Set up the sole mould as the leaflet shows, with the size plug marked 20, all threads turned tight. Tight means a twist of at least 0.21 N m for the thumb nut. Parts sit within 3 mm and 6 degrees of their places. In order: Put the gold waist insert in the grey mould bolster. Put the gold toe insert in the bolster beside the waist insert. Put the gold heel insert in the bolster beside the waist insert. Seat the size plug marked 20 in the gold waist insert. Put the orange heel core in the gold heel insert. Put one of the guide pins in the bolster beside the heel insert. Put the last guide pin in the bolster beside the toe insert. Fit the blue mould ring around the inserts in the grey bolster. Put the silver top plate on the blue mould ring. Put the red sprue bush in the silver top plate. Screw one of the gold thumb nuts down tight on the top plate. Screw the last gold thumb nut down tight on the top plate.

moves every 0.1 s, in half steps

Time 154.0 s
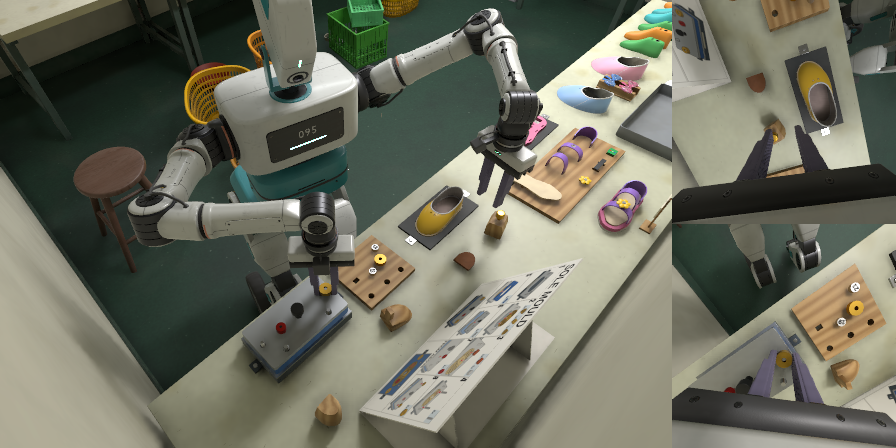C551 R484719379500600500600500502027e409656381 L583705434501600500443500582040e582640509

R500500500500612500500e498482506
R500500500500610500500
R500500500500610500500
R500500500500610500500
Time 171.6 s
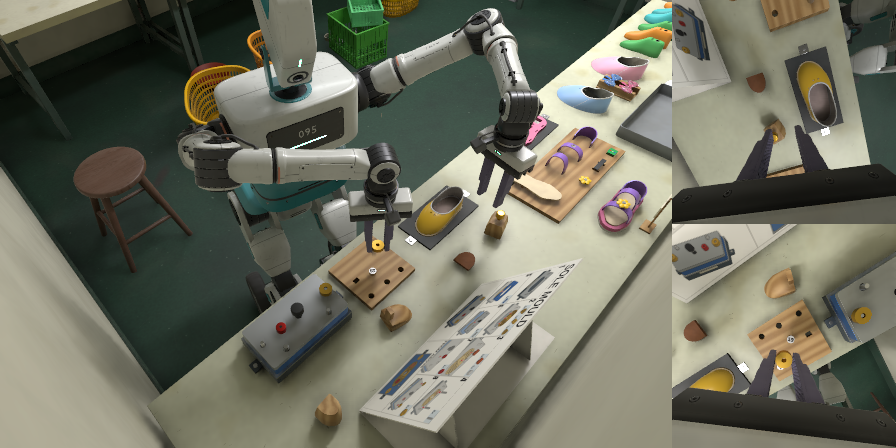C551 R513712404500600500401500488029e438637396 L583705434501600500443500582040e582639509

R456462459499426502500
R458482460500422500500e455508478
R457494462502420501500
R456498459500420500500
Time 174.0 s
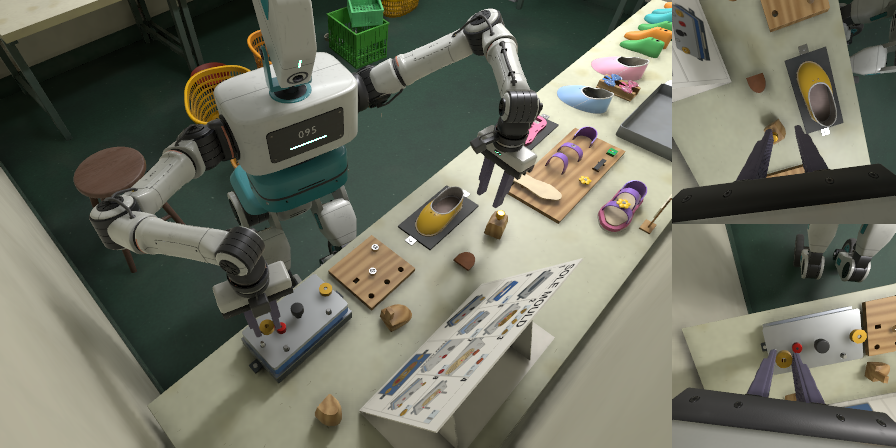C551 R454708350500600501590499544029e389660383 L583705434501600500443500582040e582640509

R479526481497486501500
R492524493
R500514500
R500506500
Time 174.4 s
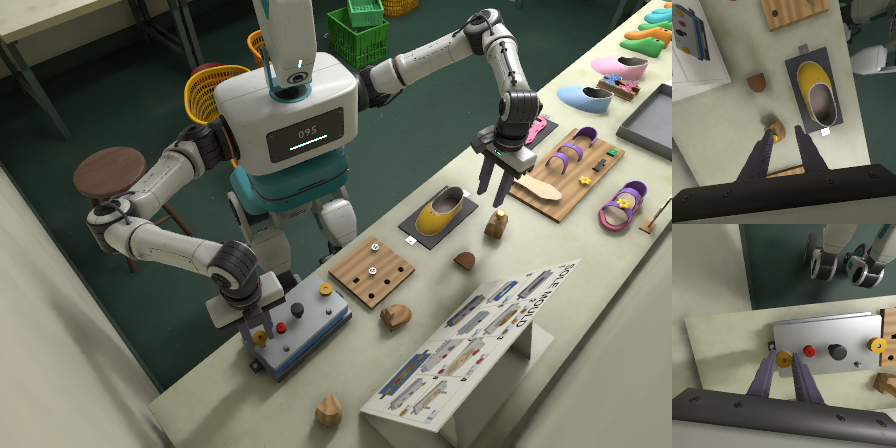C551 R451713348500600500587500549029e387662383 L583705434501600500443500582040e582640509

hold
R500500500
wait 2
R500502500
R499504502
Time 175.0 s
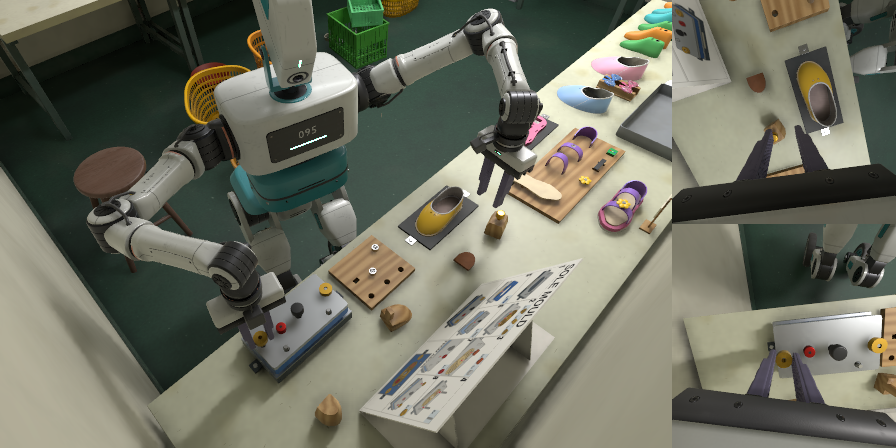C551 R452714348500600500587500549029e387662383 L583705434501600500443500582040e582640509

R499508502
R500510500
R500512500
R500510500
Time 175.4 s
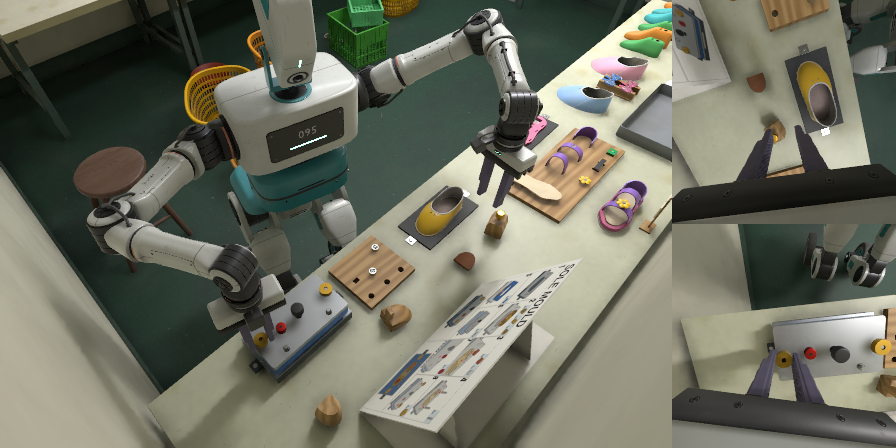C551 R451716348500600500587500549029e387663383 L583705434501600500443500582040e582640509

R500510500
R500508500
R500506500
R500504500
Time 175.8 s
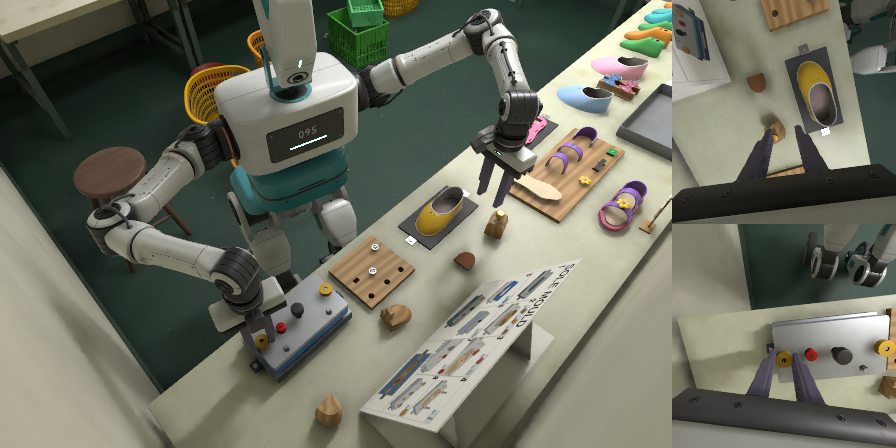C551 R452717348500600500587500549029e386664383 L583705434501600500443500582040e582640509

R500506500
R500508500
R500510500
hold
R500500500
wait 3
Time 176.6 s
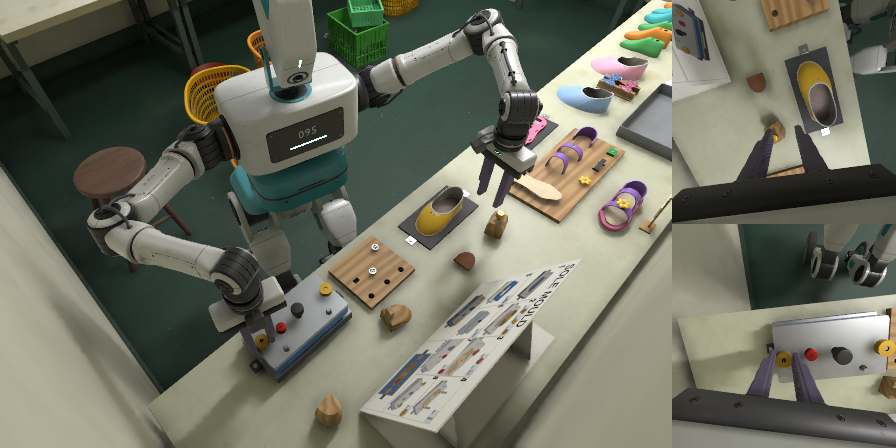C551 R452717348500600500587500549029e386664383 L583705434501600500443500582040e582640509

hold
hold
R500500500500548500500
R500500500500598500500
R500500500500614500500
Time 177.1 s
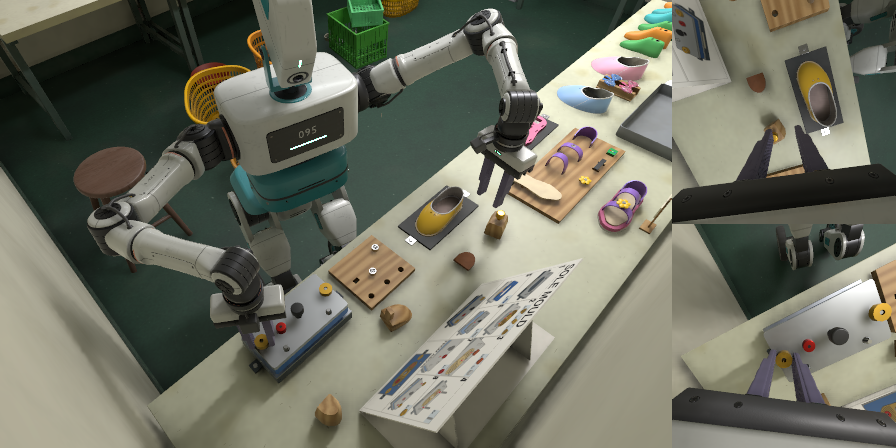C551 R452717348500600500599500515029e386664383 L583705434501600500443500582040e582640509

R500500500500614500500
R500500500500616500500e497492503
R498500499500616500500
R498500499500616500500
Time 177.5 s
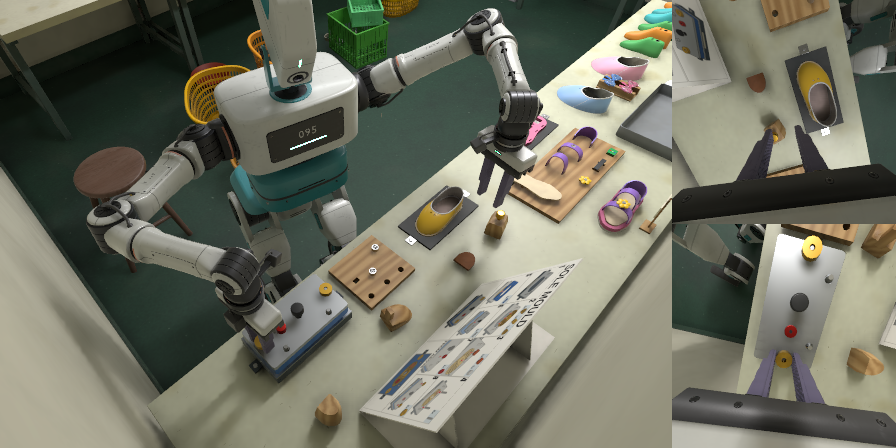C551 R452717348500600500576500435029e386663383 L583705434501600500443500582040e582639509

R497500501500616500500
R497500501500616500500e497492503
R497500501500616500500
R497500501500616500500
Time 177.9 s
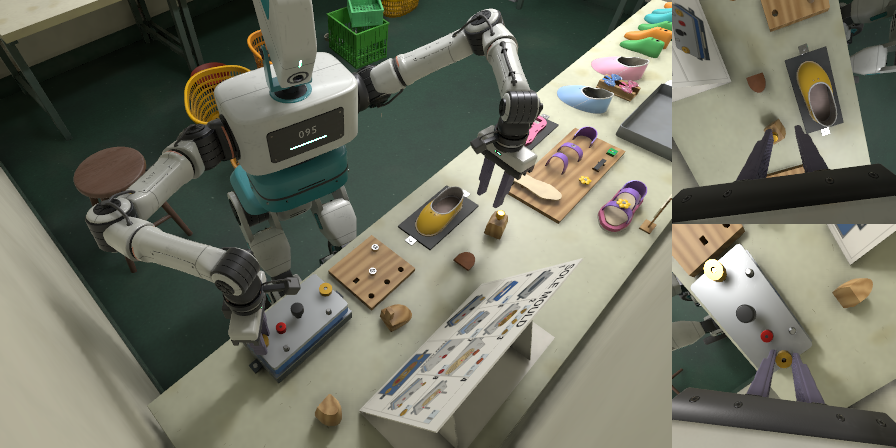C551 R452717348500600500487500401029e386662383 L583706434501600500443500582040e582640509

R497500501500614500500
R497500501500614500500e497492503
R497500503500616500500
R497500503500616500500
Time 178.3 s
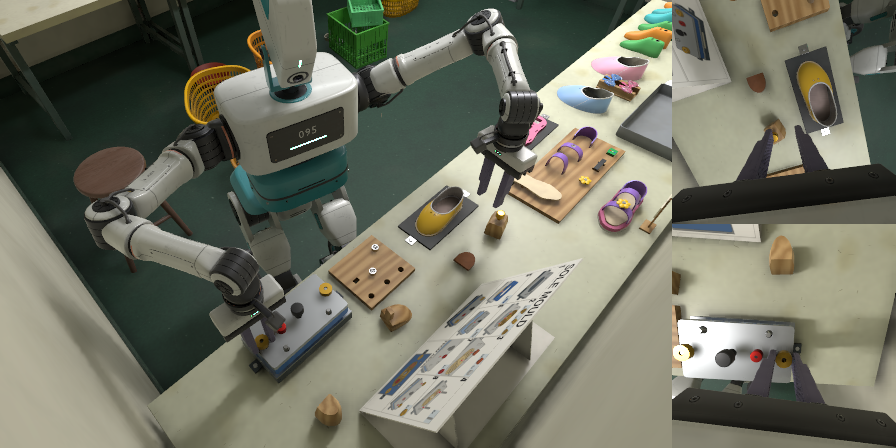C551 R452717347500600500423500437029e386660383 L583705434501600500443500582040e582639509

R497500503500616500500e499492502
R499500504502616501500
R499500504502616501500
R499500504502616501500e501490503
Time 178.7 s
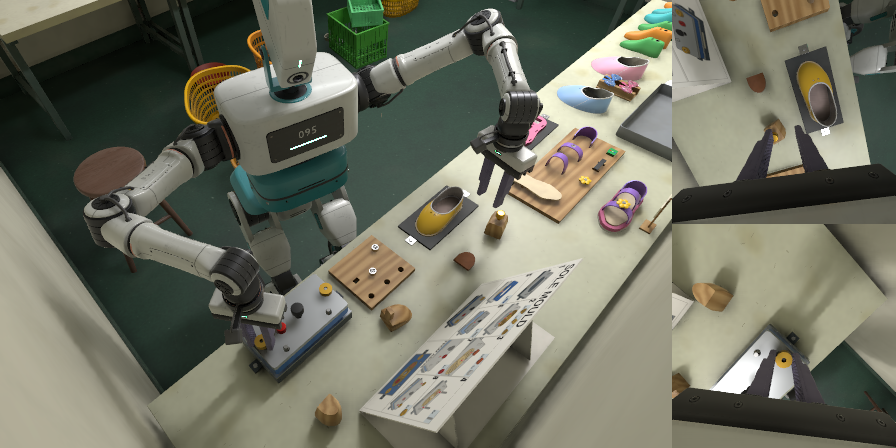C551 R452718347500600499405500530029e386659384 L583705434501600500443500582040e582640509

R499500504502614501500
R499500504502614501500
R499500504500616500500
R499500502500616500500e501488503
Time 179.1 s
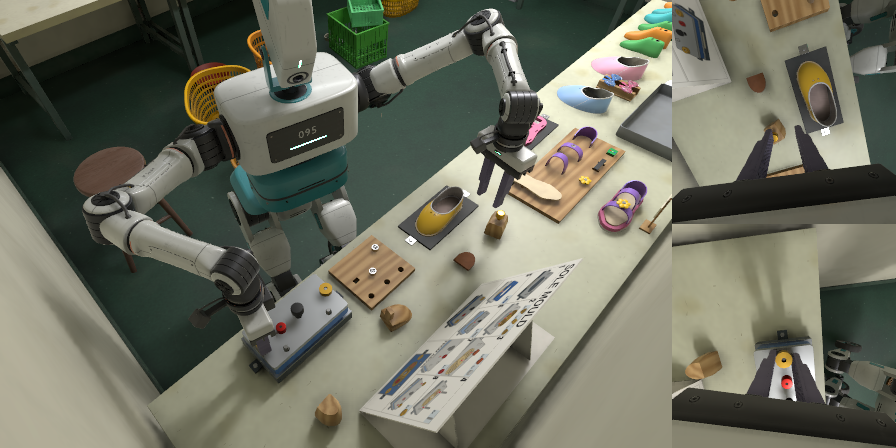C551 R451718348500600499461500592029e386657384 L583705434501600500443500582040e582640509

R499500502502608501510
R499500502500568500508
R499500502500518500500
R499500502502458501500
